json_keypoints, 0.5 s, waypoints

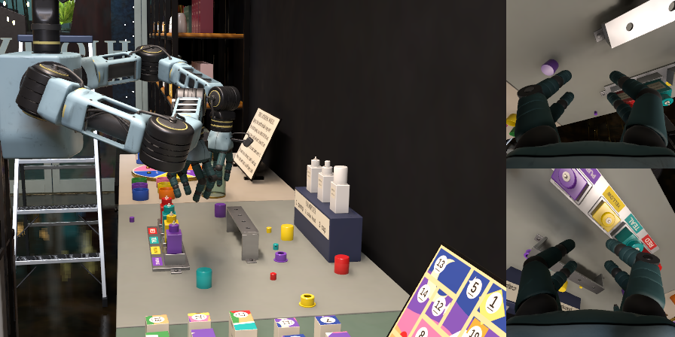R 386 -53 149, 2 2 -100, -68 74 0, 41, tips 18 -29 131, 19 29 131, -19 30 131, -19 -30 131. L 474 162 139, -8 4 -100, -41 -91 0, 52, tips 18 34 131, 19 -34 131, -19 -34 131, -19 34 131. Base. Camera 238 -1669 523, 18 97 -19, 98 -18 2
{"right": {"points": [384.1, -55.6, 268.6, 406.7, -75.9, 148.5, 365.2, -30.7, 148.8], "thumb": [18.3, -28.8, 130.8], "index": [18.6, 28.7, 130.9], "middle": [-18.6, 29.6, 131.0], "ring": [-18.6, -29.6, 131.1]}, "left": {"points": [482.8, 158.0, 258.4, 459.1, 129.7, 138.8, 488.4, 195.1, 139.0], "thumb": [18.2, 33.8, 130.7], "index": [18.6, -34.0, 130.8], "middle": [-18.6, -34.2, 131.1], "ring": [-18.6, 34.2, 131.2]}, "base": [0.0, 0.0, 0.000]}

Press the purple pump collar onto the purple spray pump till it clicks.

{"right": {"points": [431.4, -176.5, 272.2, 453.6, -197.8, 152.2, 412.3, -152.7, 152.2], "thumb": [18.2, -29.3, 130.8], "index": [18.6, 29.4, 131.0], "ring": [-18.6, -29.8, 131.0]}, "left": {"points": [495.9, 61.0, 248.0, 510.5, 26.9, 128.3, 465.3, 82.7, 128.4], "thumb": [18.2, 34.0, 130.8], "index": [18.6, -34.0, 130.9], "middle": [-18.6, -34.0, 130.8], "ring": [-18.6, 34.0, 130.9]}, "base": [-0.2, 0.0, 0.000]}
